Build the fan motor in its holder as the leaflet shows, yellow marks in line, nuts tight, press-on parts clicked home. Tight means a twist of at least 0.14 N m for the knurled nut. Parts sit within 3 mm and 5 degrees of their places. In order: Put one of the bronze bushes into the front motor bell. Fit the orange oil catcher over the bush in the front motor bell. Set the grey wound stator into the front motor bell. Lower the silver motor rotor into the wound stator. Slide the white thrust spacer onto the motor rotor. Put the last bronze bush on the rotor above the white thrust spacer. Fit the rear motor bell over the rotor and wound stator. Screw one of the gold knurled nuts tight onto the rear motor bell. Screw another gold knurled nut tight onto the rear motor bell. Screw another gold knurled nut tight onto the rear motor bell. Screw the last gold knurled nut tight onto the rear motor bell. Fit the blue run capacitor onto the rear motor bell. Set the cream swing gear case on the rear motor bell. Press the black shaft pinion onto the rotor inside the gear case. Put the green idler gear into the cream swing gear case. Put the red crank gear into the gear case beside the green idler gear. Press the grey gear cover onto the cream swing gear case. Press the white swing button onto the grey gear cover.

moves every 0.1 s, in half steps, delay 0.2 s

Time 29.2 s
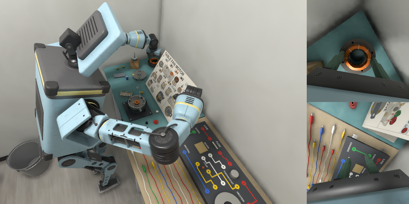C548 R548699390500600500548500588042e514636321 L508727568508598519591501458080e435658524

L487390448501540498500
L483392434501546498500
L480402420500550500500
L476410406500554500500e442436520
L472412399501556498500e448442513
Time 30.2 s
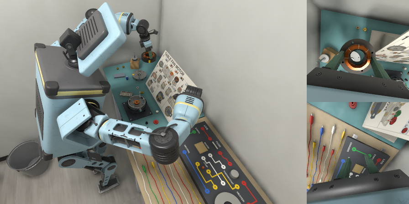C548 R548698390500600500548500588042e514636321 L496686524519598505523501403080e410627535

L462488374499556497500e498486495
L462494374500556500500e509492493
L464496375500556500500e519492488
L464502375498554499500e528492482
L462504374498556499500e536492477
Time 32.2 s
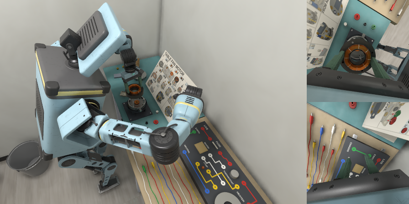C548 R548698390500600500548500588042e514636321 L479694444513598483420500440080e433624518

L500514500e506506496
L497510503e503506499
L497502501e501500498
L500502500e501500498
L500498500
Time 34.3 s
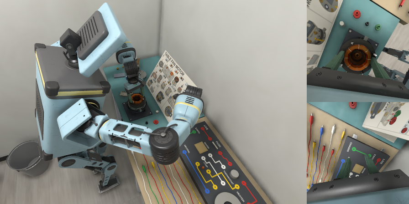C548 R548698390500600500548500588042e514636321 L480711442513598483420500440080e438632515

L501498498500500500510
hold
L500498500
hold
L499496502
L497470501
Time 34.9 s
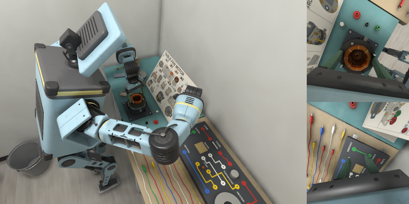C548 R548698390500600500548500588042e514636321 L480711442513598483420500440090e439632515

L499442504501494498500
L501424515501464498500e471444504
L501422534498434499500e456432510
L500432559497420497500
L496450582497414497460
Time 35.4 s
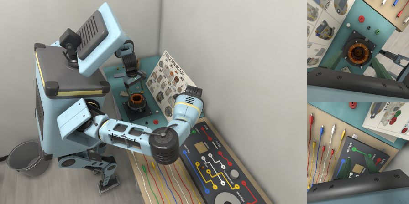C548 R548698390500600500548500588042e514636321 L481695446518597487439501421090e432622517

L496464594498414495460e437464528
L497476599499414496460e441468523
L496486600501414496460e448476520
L493492602501414496500e455484518
L493500604501414496500e462490516
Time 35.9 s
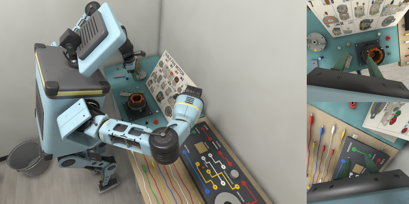C548 R548698390500600500548500588042e514636321 L479686471527596504516500401041e416613524

L491508603501414496500e472512524
L489514602503414497500e480522525
L489518602503414497500e482516519
L488520600505414498500e491526520
L486520599505414498500e498532518
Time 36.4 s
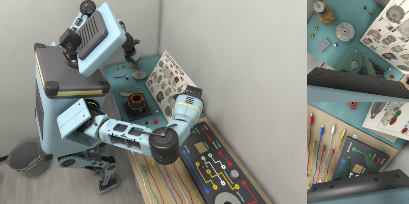C548 R548698390500600500548500588042e514636321 L477688500517595525583499445030e408615530

L485520596504414499500
L485520596504414499500
L485518595506416500500
L483516594506416502500e510512501
L484514592504414501500
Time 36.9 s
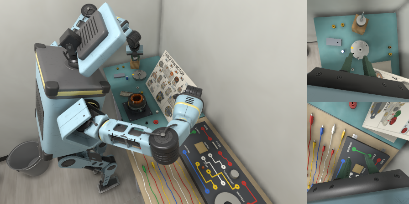C548 R548698390500600500548500588042e514636321 L472694527492594534597500524030e407622535

L486512593504414501500e513538511
L487512591503416503500e515546512
L488510587502418505500e525538502
L490506575501430503500e524528498
L493504555501448503500e523520495
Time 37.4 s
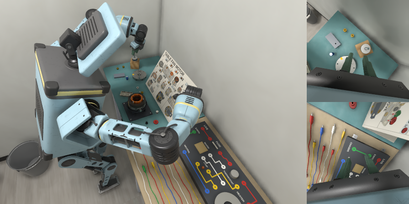C548 R548698390500600500548500588042e513636321 L468697552466592519548500587030e412631536

L496502530501472503500
hold
hold
hold
L500526500
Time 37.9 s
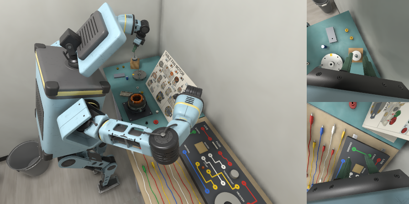C548 R548698390500600500548500588042e514636321 L467698560461591510525500597030e415634535

L498550499500498500500
L498556499500498500500
L500548500
L500534500
L500520500500500500470
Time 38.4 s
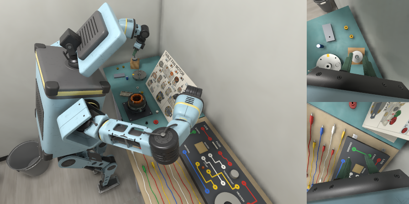C548 R548698390500600500548500588042e514636321 L466709560461591510525500597030e416639536

L500508500
hold
L500500500
hold
hold
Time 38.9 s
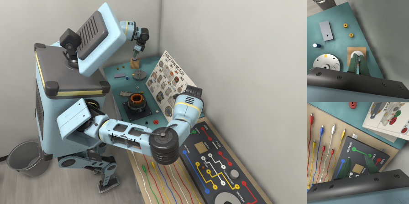C548 R548698390500600500548500588042e514636321 L466711560461591510525500597007e416641537

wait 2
L500470500e498476495
L500438500e494462494
L501418498503502499500
L500420494500506500500
L503432480500516500500
L504450459500526500500
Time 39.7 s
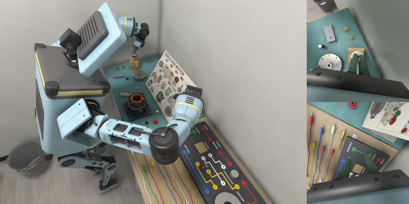C548 R548698390500600500548500588042e514636321 L466699559461592511526499597007e414633536

L505466427500538500500
L508476401500548500500e488464492
L511480387502554501500e499464485
L511482385501556503500e509468480
L512484383499556502500e514470478
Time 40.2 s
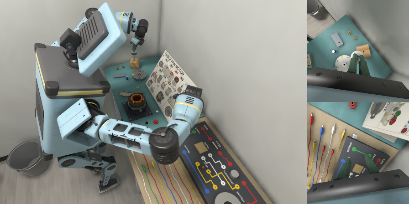C548 R548698390500600500548500588042e514636321 L468688541467592524557499582007e411623534

L514480384498554499500e522472474
L513482381500554500500e528474470
L513484381499556502500e534476463
L515482382499556502500e538476458
L515482382500556500500e540476455
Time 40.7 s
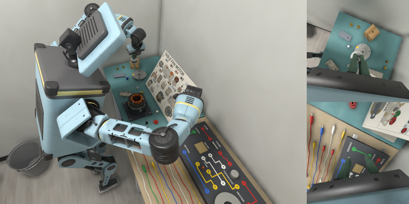C548 R548698390500600500548500588042e514636321 L472683509484591538591499542007e417616526

L513484379500556500500e542476449
L513484381499554502500e543480445
L513482379499554502500e544484442
L513482379500554500500e542484436
L513484381500554500500e540488436
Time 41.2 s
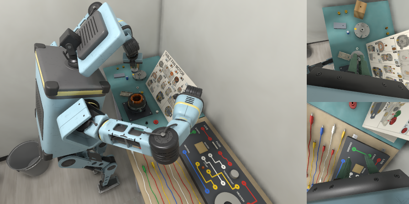C548 R548698390500600500548500588042e514636321 L476679476504591541599500489007e429610511

L513488388500552500500e537492439
L512500409498542499500e531500449
L507514432498532499500e526508463
L505532463500522500500e522516480
L503538486500512500500e515516493
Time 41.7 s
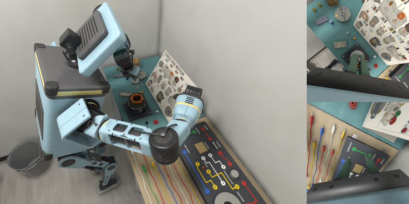C548 R548698390500600500548500588042e514636321 L479677447522591535584500446007e438609496

L501526496e507508498
L500508500e504506501
Le499500502
hold
hold
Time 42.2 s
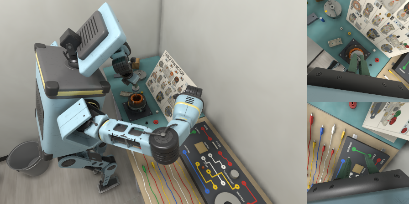C548 R548698390500600500548500588042e514636321 L480683443525591533580500439007e441612495

L500520500
L502542501
L503548499
L503542499
L501530498
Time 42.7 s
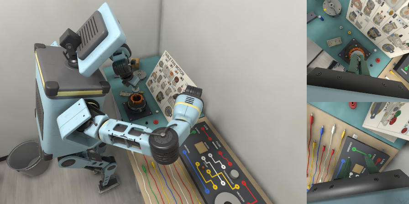C548 R548698390500600500548500588042e514636321 L480689444525591533580500440007e443615495

L500516500
L500508500
L500508500
L498506499
hold
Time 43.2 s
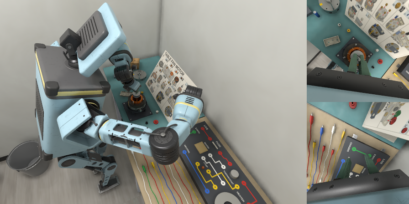C548 R548698390500600500548500588042e514636321 L480696443525591533580500440007e445618494

L500498500
hold
L500500500
L500514500e503502499
L500528500e506506496
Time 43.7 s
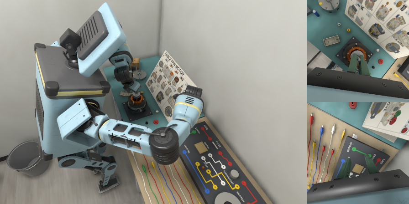C548 R548698390500600500548500588042e514636321 L480696443525591533580500440007e445618494

L500534500
L500536500500500500500
L500534500
L498532499
L498524499
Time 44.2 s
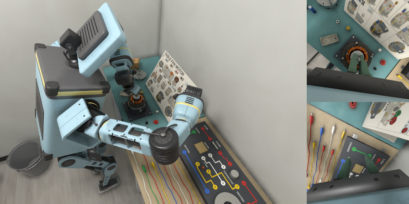C548 R548698390500600500548500588042e514636321 L480705443525591533580500440007e448623493

L500514500
hold
L500504500
hold
hold
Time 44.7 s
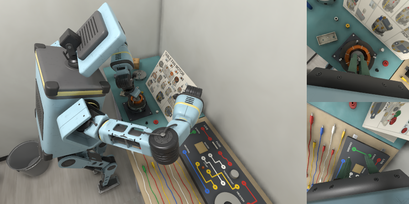C548 R548698390500600500548500588042e514636321 L480709443525591533580500440007e449625492

L500502500
L500500500500500500515
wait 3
L500494500
L500470500
L499442502
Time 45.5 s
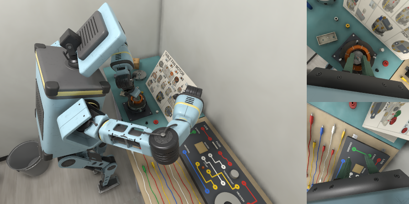C548 R548698390500600500548500588042e514636321 L480709443525591533580500440022e449624492

L499432504497492501500e476462513
L498436512495482502500e476466515
L497456533492470506500e476482532
L494480557489460507510e474498548
L494510583487448506500e469514568
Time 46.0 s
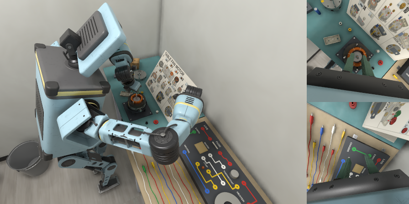C548 R548698390500600500548500588042e513636321 L480694445521592532585499447022e443617497

L493534597483438505500e465530581
L493552595480432503500e462540582
L495566592478430501500
L497578586479430499500
L497582580480430497500
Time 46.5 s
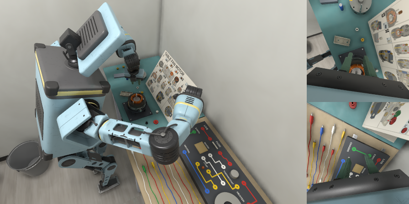C548 R548698390500600500548500588042e514636321 L478701469501597522600499500032e433626518

L498586571481432493500e456558558
L500586566484434490500e457552548
L500570553488446492500e466542535
L500550540490460492500
L503526522496480494500
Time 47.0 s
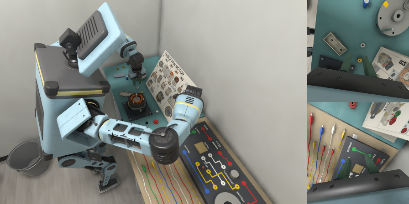C548 R548698390500600500548500588042e514636321 L477725489497600503579500561032e422641533

L502506507499494497500
hold
hold
L498514499
L498528499
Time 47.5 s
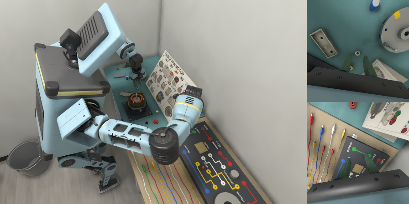C548 R548698390500600500548500588042e514636321 L477729494500600500570500572032e420643535

L498532499
L501526498
L500520500
L500516500502502501468
L500510500
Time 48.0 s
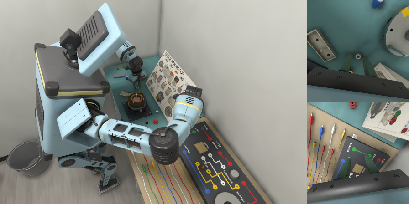C548 R548698390500600500548500588042e514636321 L477736493500600500570500571032e421647535

L502504501500500500500
hold
hold
L501504503
hold
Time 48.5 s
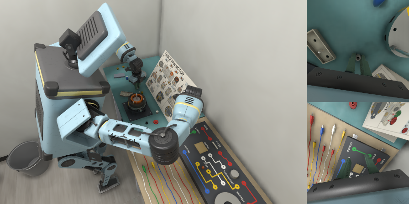C548 R548698390500600500548500588042e514636321 L476737493500600500570500571014e422648534

hold
L502476501500502500500
L503444492500506500500e494464498
L505418474500512500500e501448490
L506408453500516500500
L507408439500518500500
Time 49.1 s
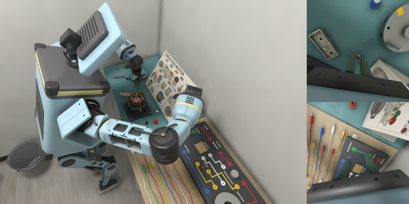C548 R548698390500600500548500588042e514636321 L477727491500600500574500568014e421641534

L509412433500518500500
L507416428499518502500e527454465
L504420423500516500500e527450459
L500430417500516500500e531456454
L496444409499518502500e536470451
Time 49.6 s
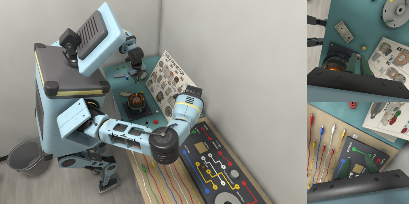C548 R548698390500600500548500588042e513636321 L479702472500600500584499555014e427628525

L500470404498516499500e542482447
L503494403498516499500e549492441
L503508420500514500500e542498449
L503514444500508500500e532502458
L502512471498504499500
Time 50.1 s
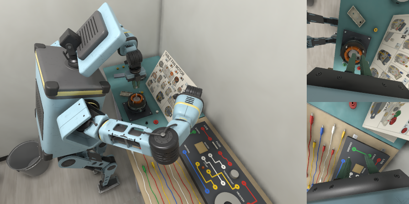C548 R548698390500600500548500588042e513636321 L479695447500600500591500541014e439623510

hold
hold
L500500500
hold
L501506498
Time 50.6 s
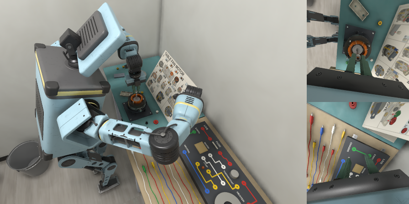C548 R548698390500600500548500588042e514636321 L480697443500600500592500539014e441624508

L501512498501500503500
L501520498
L501524498
L500520500
L500512500
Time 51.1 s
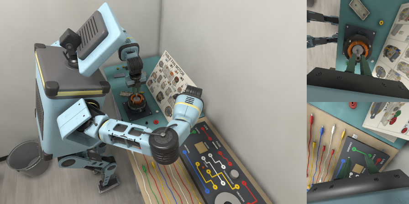C548 R548698390500600500548500588042e514636321 L480701443499600500592501539014e442626507

L500510500
L500510500
hold
hold
hold
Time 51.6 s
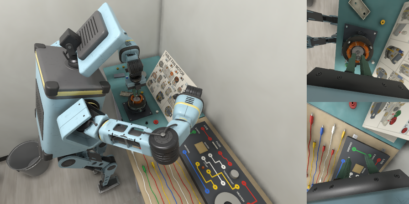C548 R548698390500600500548500588042e514636321 L480703443499600500592501539014e443628507

L500514500
L500528500
L500534500
L502530501
L500524500
L500516500
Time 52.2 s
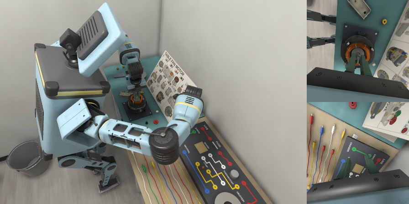C548 R548698390500600500548500588042e514636321 L480709443499600500592501539014e445632507

Le501498498
hold
hold
hold
L500504500
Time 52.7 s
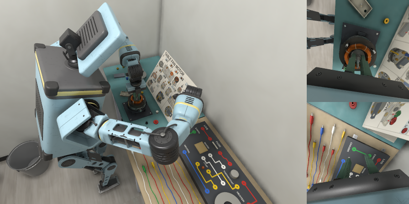C548 R548698390500600500548500588042e514636321 L480711443499600500592501539014e445632506

L500502500500500500510
L500500500500500500506
hold
hold
L500494500
L500470500
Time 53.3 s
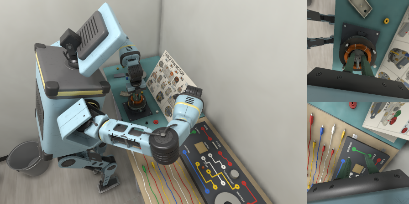C548 R548698390500600500548500588042e514636321 L480711443499600500592501539020e445632506

L500444500
L499434502500502500500e484466503
L502438507502508501500e485466499
L508456526504516501500
L512476551508524503511
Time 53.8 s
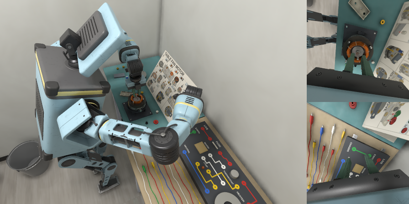C548 R548698390500600500548500588042e514636321 L480699443500600500593500538020e442625507

L518494581510534501500
L524506600512542502500
L526516611515546501500e473514541
L527520616515548499500e469510540
L527520616515548499500e466514543
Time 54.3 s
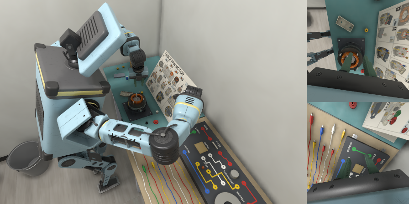C548 R548698390500600500548500588042e514636321 L484696463499600509600500508031e435627516

L527522616516550497500e466520543
L525524615514550497500e464520542
L523528612513550494500e459520543
L525528613513550492500e455518541
L524528611513548492500
